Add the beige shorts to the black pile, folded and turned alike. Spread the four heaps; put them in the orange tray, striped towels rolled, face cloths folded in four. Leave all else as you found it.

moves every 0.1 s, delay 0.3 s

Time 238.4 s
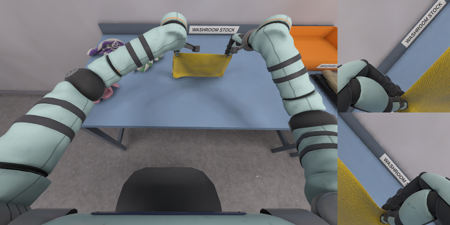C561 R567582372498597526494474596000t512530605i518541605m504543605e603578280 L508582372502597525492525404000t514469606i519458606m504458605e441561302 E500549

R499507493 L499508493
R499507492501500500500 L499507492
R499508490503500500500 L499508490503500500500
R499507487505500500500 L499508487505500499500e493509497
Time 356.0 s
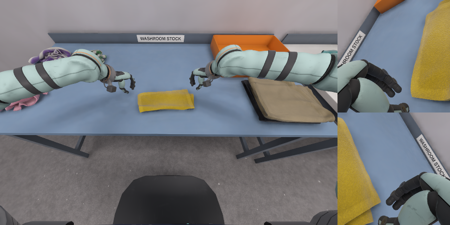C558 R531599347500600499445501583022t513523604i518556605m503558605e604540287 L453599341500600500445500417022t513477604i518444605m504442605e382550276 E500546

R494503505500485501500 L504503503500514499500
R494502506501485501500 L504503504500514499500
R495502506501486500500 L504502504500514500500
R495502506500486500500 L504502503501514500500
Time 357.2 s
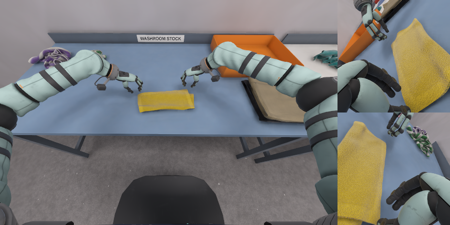C558 R524606356495600501404495529025t513521604i518558606m503558605e594556293 L458606346510599502406510469025t513479605i518442605m504442605e389563280 E500546

R499508501501491502500 L501508499501508496500e509508505
R500508500 L501509499
R500508498 L501508499
R501509498 L500508499
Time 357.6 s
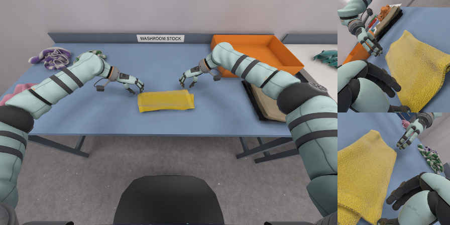C558 R523610357490599500401490506025t513521604i518558606m503558605e587562296 L459610347520598502403520489025t513479605i518442605m504442605e393569282 E500546

R500507499e495502502 L500506499
R500505499 L500505499
R501504499 L500504499
R500504498 L501503499
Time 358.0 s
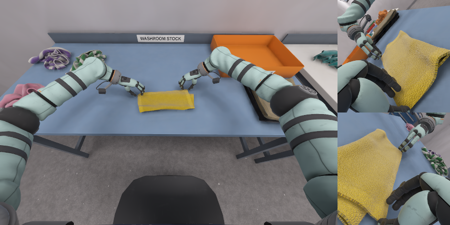C558 R523615358489599500401489503025t513521604i518558606m503558605e585565296 L459615347521598502403521491025t513479605i518442605m504442605e394571282 E500546

R500502498 L501502498
hold
L500501499m500500501
Rt501500501
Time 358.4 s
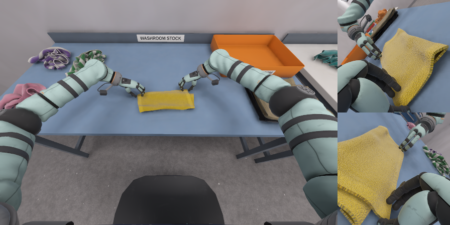C558 R523617358489599501401489504025t513521604i518558606m503558605e585565296 L459617347521598502403521491025t513479604i518442605m504442605e394572282 E500546

Rt501502501i500497500m500498500 Lt501497500i500503500m500502500
Rt500504500i500494499m500495500 Lt500495500i500505500m500505500
Rt500505500i500494500 Lm500506500
Rt500506500i500494500m500495500 Lt500496500i500505500
Ri500496500m500495500 Lt500496500i500506500m500506500
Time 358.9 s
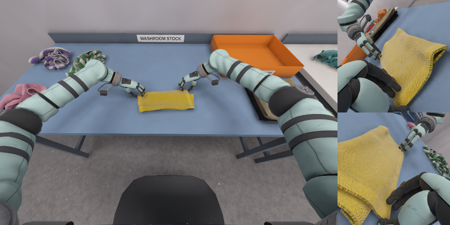C558 R523617358490599501401490503024t512521605i518557606m503557605e585565296 L459617347521598502403521491023t512478604i518442605m504442605e394573282 E500546

Rt500505500i500494500m500495500 Lt500496500i500506500m500506499
Rt500506500i500494500m500495500 Lt500496500i500507499m500507499
Rt500506500i500494500m500495500 Lt500496500i500508499m500507499
Rt500507500i500492499m500495500 Lt500496500i500508499m500507499
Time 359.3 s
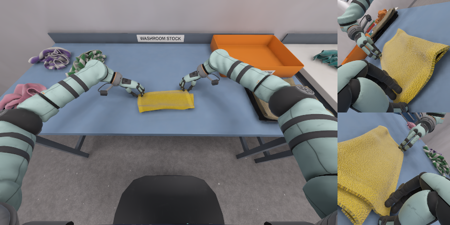C558 R523617358490599501401490504014t512525605i518551606m503551605e585565296 L459617347521598502403522491014t513473604i518446606m504447606e394573282 E500546

Rt501507499i500491498m500495500 Lt500495500i500502499m500507499
Rt501508499i500494498m500494500 Lt500495500m500501499
Rt501508500m500494500 Lt500494500
Rt501506500i499497499m500494500 Lt500493500
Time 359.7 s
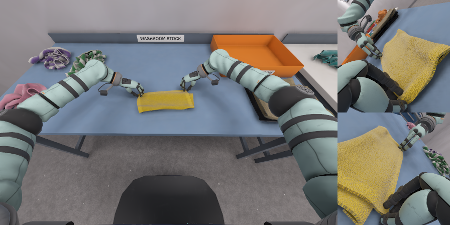C558 R523617358489599501401489503005t512529605i518548607m503546606e585565296 L459617347522598502403522491006t513470605i518451606m503451606e394573282 E500546

Rt501507499 Lt500493499
Rt502518493i498486495m501492496 Lt501489497i500506498m500504498
Rt505532484i497476489m502488492 Lt503474489i499517494m501511496
Rt506540475i496470483m502485490 Lt505463479i498526488m501516493
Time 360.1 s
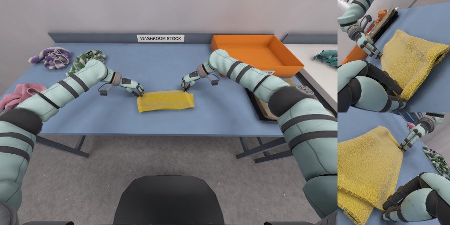C558 R523617358489599501401489503000t512535606i518546606m503540607e585566296 L459617347522598502403522491004t512466606i518449606m503450606e394573282 E500546

Rt506535477m502488492 Lt506461475i498528486m501516493
Ri496474484 Lm500515492
Rt507527481i496476485m501493496 Lt506461475i497528486
Rm501494496 Li498529485m501506497
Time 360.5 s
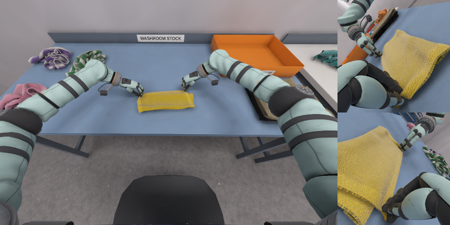C558 R523617358489599501401489504000t511548602i518541605m504532602e585566296 L459617347522598502403522491000t513462605i519450606m505453605e394573282 E500546

Lt506465477
Lt506474481i498523487m500504498
Lt507481486i498517490m501502499
Lm500503498
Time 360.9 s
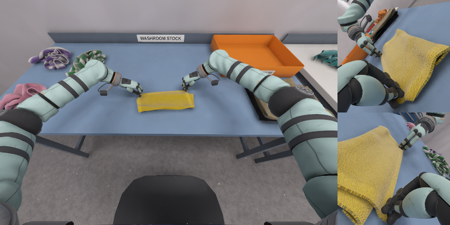C558 R523617358489599501401489504000t511551600i518539604m504531601e585566296 L459617347521598502403521491000t511447599i518457604m504464600e394573282 E500546

Lt505485489m500502499
hold
hold
hold
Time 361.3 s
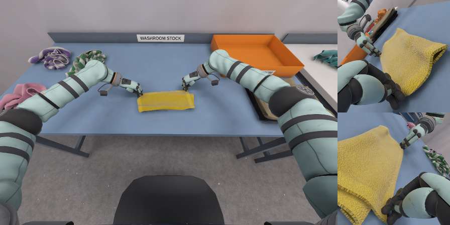C558 R523617358489599501401489504000t511552600i518538604m504531601e585566296 L459617346521598502403521491000t514441596i518462601m505465600e394573282 E500546

hold
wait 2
R500495498500502500500 L501494499500498501500
R500490497500504500500 L502489500500496501500
R500487497500504500500 L502487499500496501500
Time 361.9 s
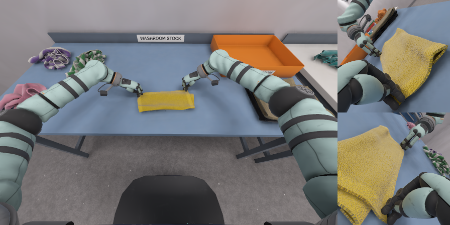C558 R523617358489599501401489504000t511552600i518538604m504531601e585566296 L459617347521598502403521491000t511440595i517463601m504466599e394573282 E500546

R500487498500504500500 L502487499500496501500
R499487498500505500500 L502488499500495501500
R499487498500505500500i497479487 L502488499500495500500t504503502i499503500m500496503
R499487498500504500500t502485505i500504502m499511504 L501488500500496501500t504506502
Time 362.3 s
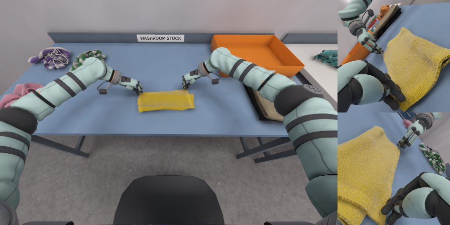C559 R523614357490599501401490509000t511552600i518537604m504531601e587564295 L459613347519598503403520486000t511440595i517463601m504466599e393570281 E500546

R500488498500504500500t502484504i500505502 L501488500500496501500t504507503i499503500m500496503
R500488497500505500500t501485504i501503501m498510503 L502488499500496501500t502513506i500501500m500494504
R499488497500504501500 L502488499500496501500t503496497i500512492m499500500
R500492498500502501500t500491504i501500499 L501492499500497500500t501503503i501506495m499497501
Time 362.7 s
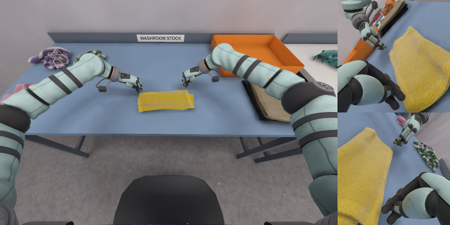C558 R522609357490599502402490515000t511551600i518539604m504532601e590561295 L460609347518598504404518480000t511442596i517460603m504465600e391567281 E500546

Rt500491505i500501499m498509504 Lt501510507i502501498m499494503
Rt500491505i500502499 Lt500517509i503494502m499492504
Rt500489505i501503499 Lt499518508i501492503m499492504
Rt499488503m498508504
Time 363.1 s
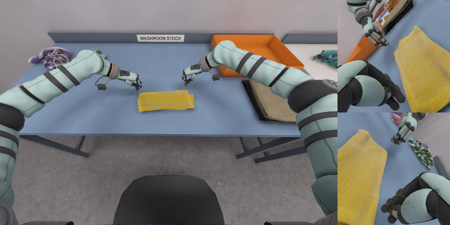C558 R522605357489599502403489521000t511546601i519541605m504534600e592558294 L461605347517598505405517474000t511443596i518464600m504465600e390565281 E500546

Lt498512504m500496502
Rt498488504 Lt498511503
Rt498492503i501500500m498505503 Li501498501
hold
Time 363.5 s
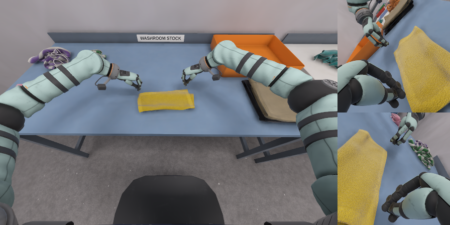C559 R522605356489599502403489520000t512547602i520542603m503536601e592558294 L461605347517598505405518474000t512450601i520458602m503461603e390565281 E500546

Rt498489503i501502501m498506504 Lt497509503
Lt497509504i502498501
Rt498492502i501501501m498505503
Ri501499500 L500498499500499500500t496509504i502498501
